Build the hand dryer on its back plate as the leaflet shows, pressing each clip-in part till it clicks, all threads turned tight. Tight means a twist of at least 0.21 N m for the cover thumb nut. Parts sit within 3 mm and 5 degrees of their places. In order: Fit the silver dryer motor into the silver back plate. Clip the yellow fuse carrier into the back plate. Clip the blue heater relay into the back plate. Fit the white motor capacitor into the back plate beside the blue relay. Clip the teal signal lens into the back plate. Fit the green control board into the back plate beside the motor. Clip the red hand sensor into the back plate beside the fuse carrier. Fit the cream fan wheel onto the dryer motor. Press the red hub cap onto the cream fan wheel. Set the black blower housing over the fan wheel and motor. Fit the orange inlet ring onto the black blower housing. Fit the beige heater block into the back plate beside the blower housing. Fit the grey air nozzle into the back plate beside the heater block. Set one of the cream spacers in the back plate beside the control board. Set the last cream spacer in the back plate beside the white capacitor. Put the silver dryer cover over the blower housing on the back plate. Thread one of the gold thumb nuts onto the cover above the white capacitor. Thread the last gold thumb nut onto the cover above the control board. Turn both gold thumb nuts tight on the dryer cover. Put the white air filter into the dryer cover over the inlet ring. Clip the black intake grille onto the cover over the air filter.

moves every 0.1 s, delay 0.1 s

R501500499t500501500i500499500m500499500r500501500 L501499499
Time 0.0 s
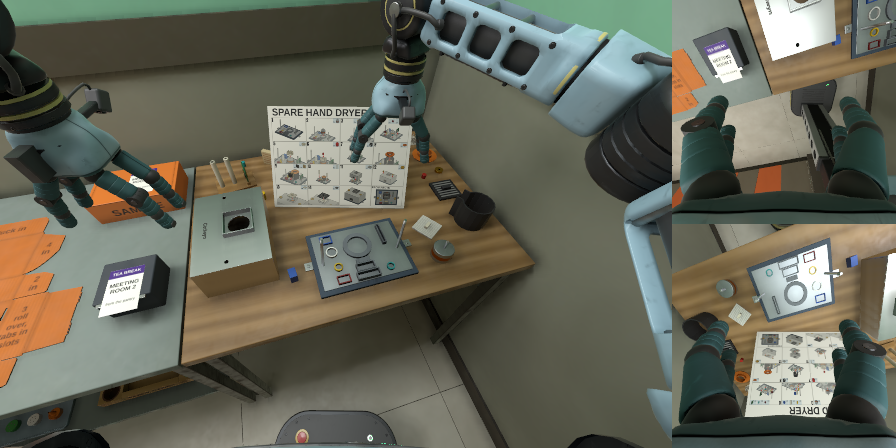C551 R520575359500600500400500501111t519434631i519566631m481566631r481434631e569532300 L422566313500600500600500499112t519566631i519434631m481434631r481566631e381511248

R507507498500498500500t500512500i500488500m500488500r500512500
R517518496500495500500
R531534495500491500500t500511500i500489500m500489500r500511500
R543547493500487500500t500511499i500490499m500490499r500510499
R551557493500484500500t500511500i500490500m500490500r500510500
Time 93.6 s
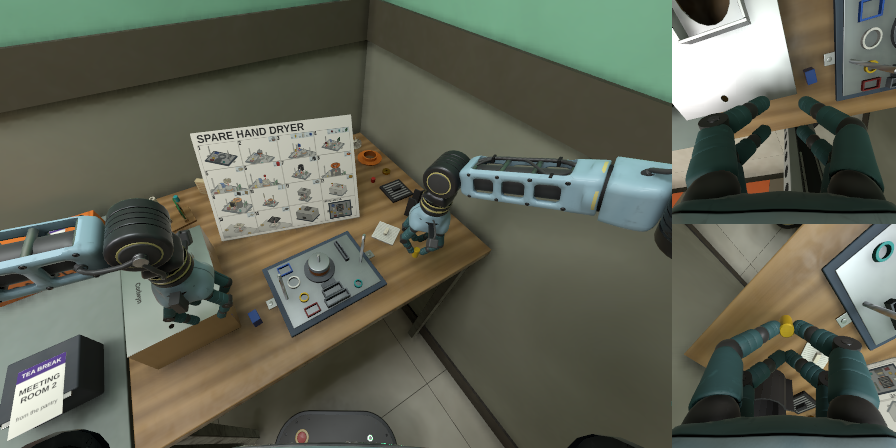C551 R540631343500600500402500521010t518490631i519516631m481507629r481496629e590546294 L435618300500600500597500525029t519523631i519478631m481477631r481523631e371552260

R431470476499510501500e465485517
R434478477499510501500
R437491478499510501500
R438509479500509501500
R437524479500509501500
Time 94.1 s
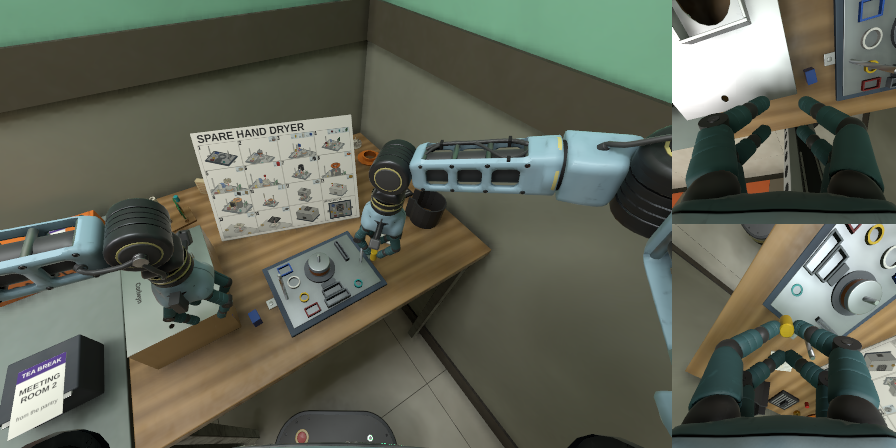C551 R513622335500600500406500535010t518490631i519516631m481507629r481496629e576543301 L435618300500600500597500525029t519523631i519478631m481477631r481523631e371552260

R436534478500509500500e443521514
R436539478500510500500e441523510
R439539478500509501500e442525505 Le500500501
R445538480501508501500e446528501
R458534484501506501500e457526498
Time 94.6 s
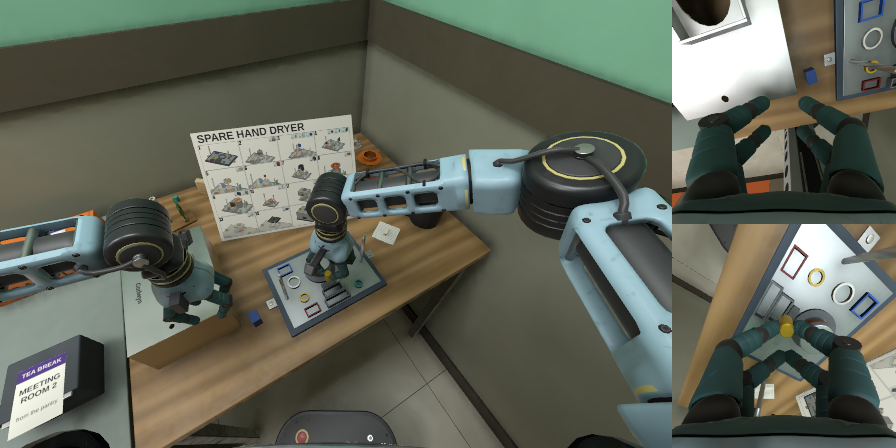C551 R488635327501600499411501546010t518490631i519516631m481507629r481496629e553552305 L436619300500600500597500525029t519523631i519478631m481477631r481523631e372552260

R471529489501504501500e470520496
R484519494
hold
hold
R501501499
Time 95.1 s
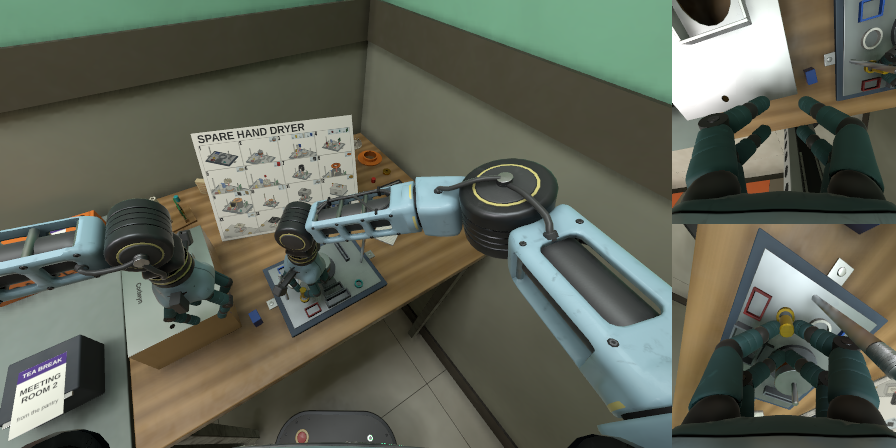C551 R478645323500600500414500551010t518490631i519516631m481507629r481496629e545557304 L436619300500600500597500525029t519523631i519478631m481477631r481523631e372552260

hold
hold
Rt500512495i501479490
hold
R502499499500501500500
hold
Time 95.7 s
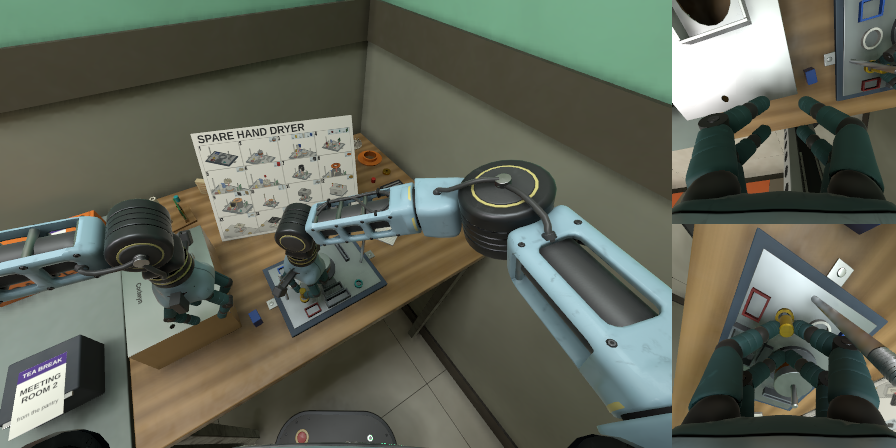C551 R478645323500600500414500551010t518490631i519516631m481507629r481496629e545558304 L436619300500600500597500525029t519523631i519478631m481477631r481523631e372552260

hold
hold
R502500499
R502502498500500502500
R502504497500500503500
R502505498500500503500
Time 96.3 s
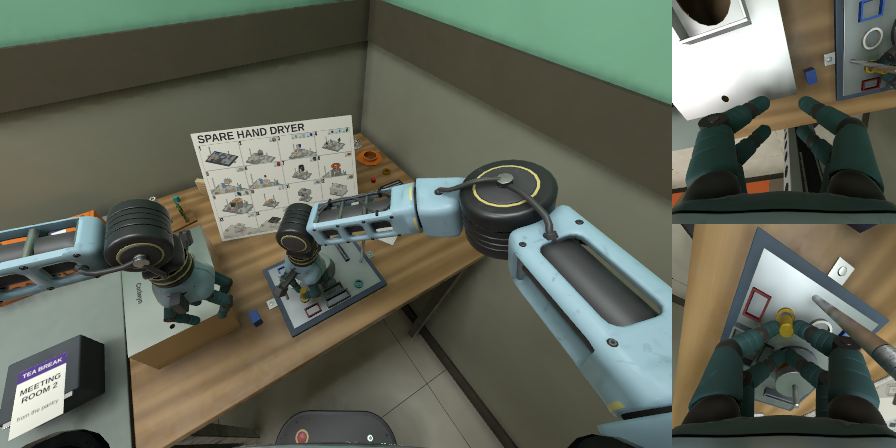C551 R479646323499600500414499551010t518490631i519516631m481507629r481496629e546558304 L436619300500600500597500525029t519523631i519478631m481477631r481523631e372552260

R502505499
R502505500
R501506499
hold
hold
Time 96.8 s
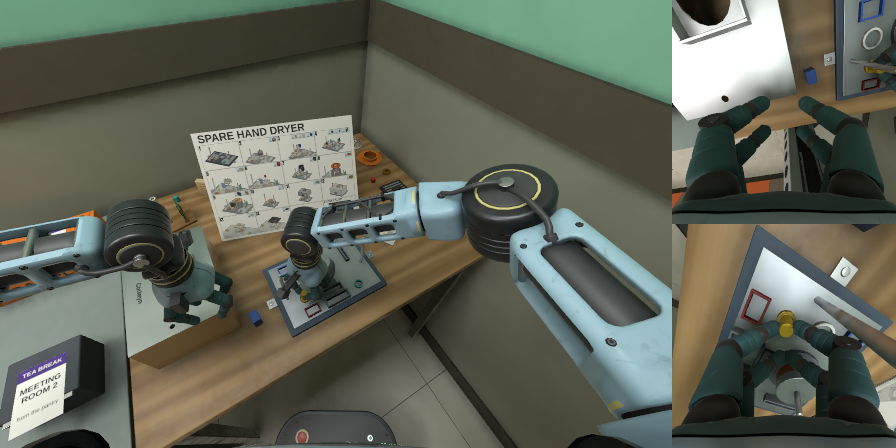C551 R479648323497600500414498551010t518490631i519516631m481507629r481496629e547559304 L436619300500600500597500525029t519523631i519478631m481477631r481523631e372552260

hold
R501500499
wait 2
Rt500519490i501469482m500477486r500523485
Rt500531479i501455463m500463467r500537466
Rt500538470i500449448m500457453r500543452
hold
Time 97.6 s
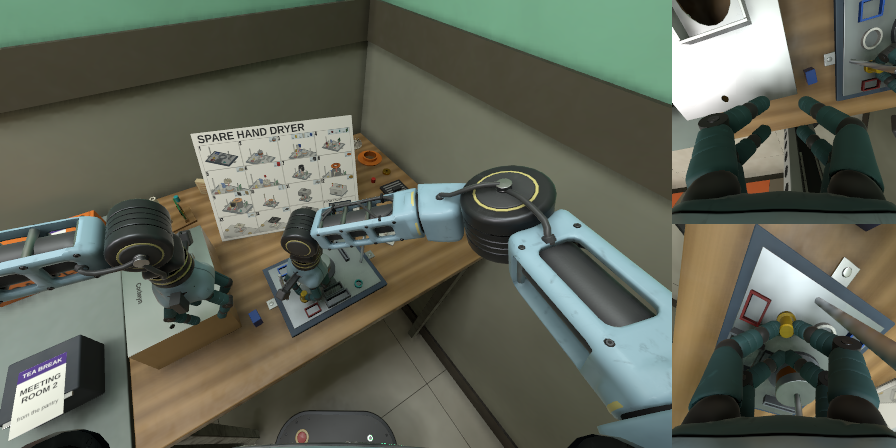C551 R479648323497600500414498551008t518491630i519515630m481506628r481497628e547560304 L436619300500600500597500525029t519523631i519478631m481477631r481523631e372552260

Rt500536471
hold
Rt500536472
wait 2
R501502499
R501506499
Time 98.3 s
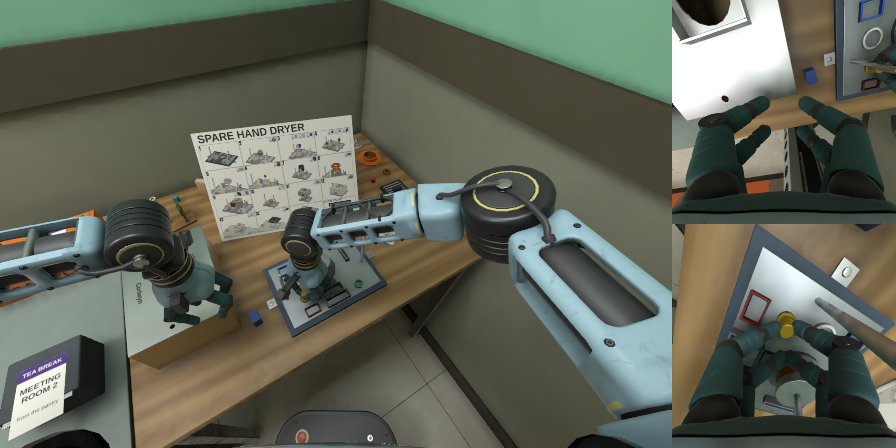C551 R479648323497600500414498551007t518491630i519515630m481506628r481497628e547560304 L436619300500600500597500525029t519523631i519478631m481477631r481523631e372552260

R501510499
R501511499
R501512499
R501513499t500536471i500450450
hold
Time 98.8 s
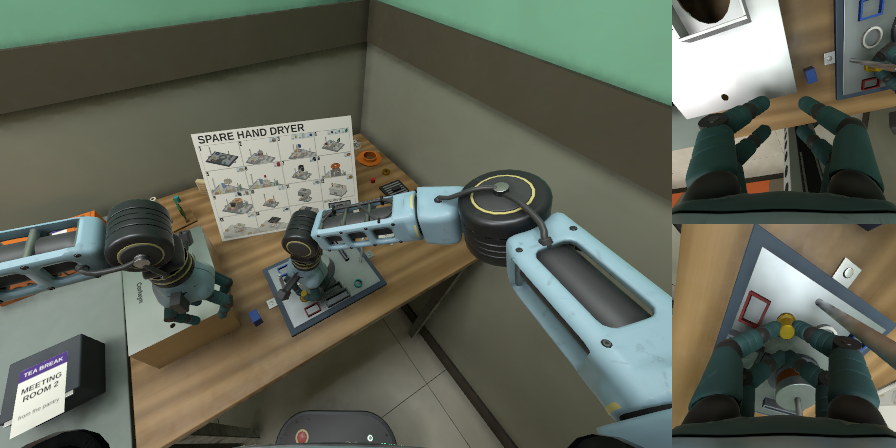C550 R478650324496600500414497551007t518491629i519515630m481506628r481497628e546561304 L435619301500600500597500525029t519523631i519478631m481477631r481523631e371552261

hold
R501507499501500499500
R501502499
R501499500
R501498499
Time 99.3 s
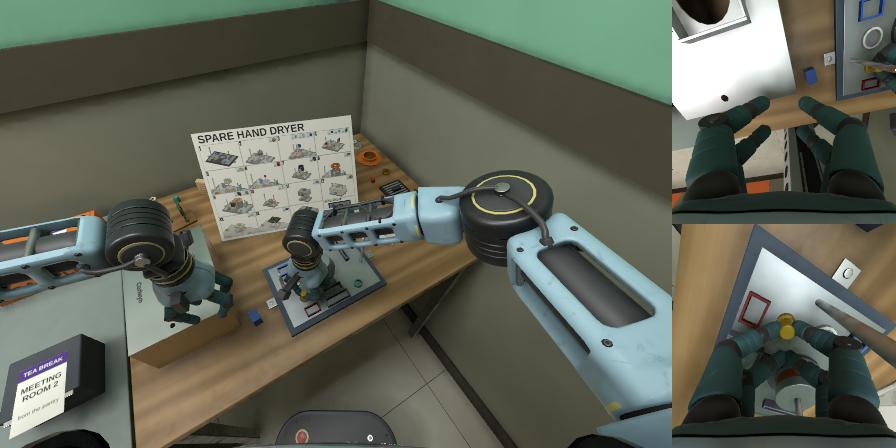C550 R478649324496600499414497551007t518491629i519515630m481506628r481497628e547561304 L435619301500600500597500525029t519523631i519478631m481477631r481523631e371552261

R501498499
hold
hold
hold
R501503499
R501508499
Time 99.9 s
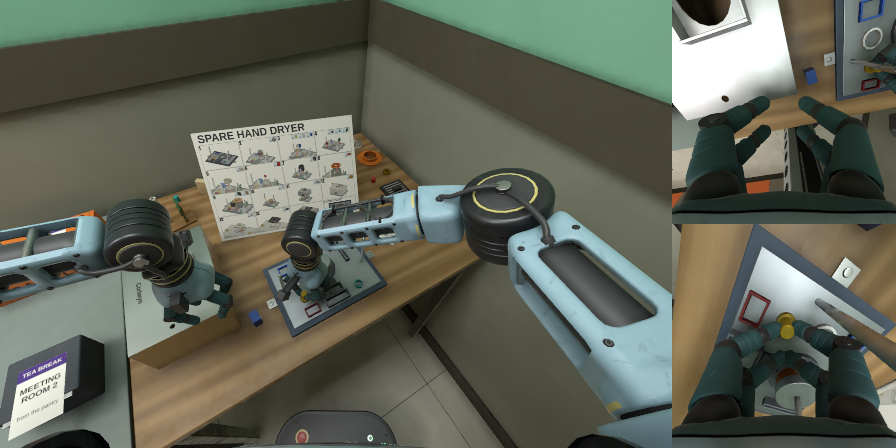C551 R479649323497600500414497551007t518491629i519515630m481506628r481497628e547560304 L436619300500600500597500525029t519523631i519478631m481477631r481523631e372552260

R501512499
R502515499
R502517499
R501518500
hold
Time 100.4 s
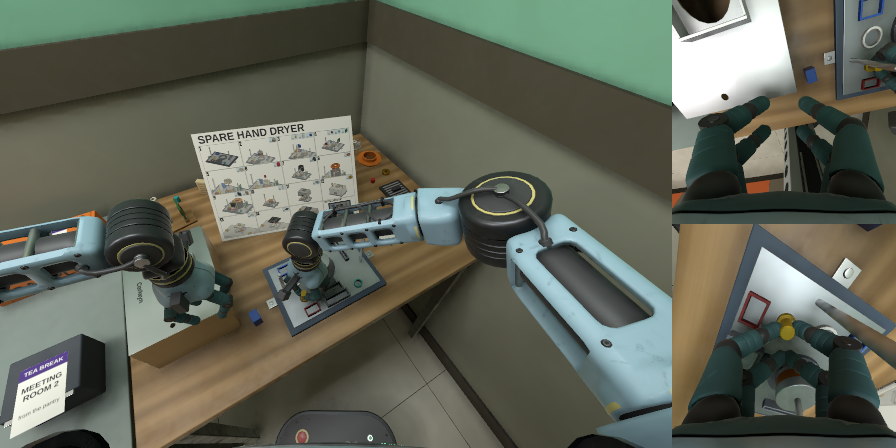C550 R478650324495600500414496551007t518492628i519515630m481506628r481497628e546562305 L435619301500600500597500526029t519523631i519478631m481477631r481523631e371552262

R501516500
R501510500
R501503500e497497500
R501499501e495494501
R501498501
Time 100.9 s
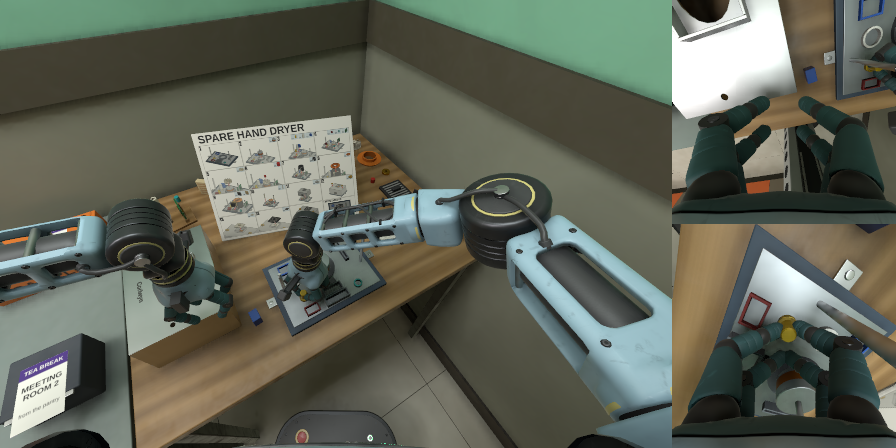C550 R478650324495600499414496551007t518493628i519516630m481506628r481497628e547561304 L435619301500600500597500525029t519523631i519478631m481477631r481523631e371552261

hold
R502498500
hold
hold
hold
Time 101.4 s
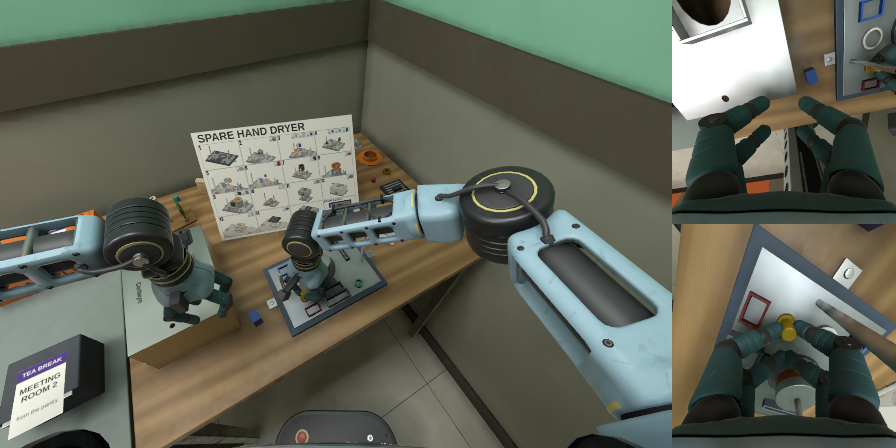C551 R479649323497600500414497551007t518493627i519516631m481506628r481497628e547560304 L436618300500600500597500525029t519523631i519478631m481477631r481523631e372552261

R501505500t501534474i500448448
R501510500
R501514500
R502518500
R502519500
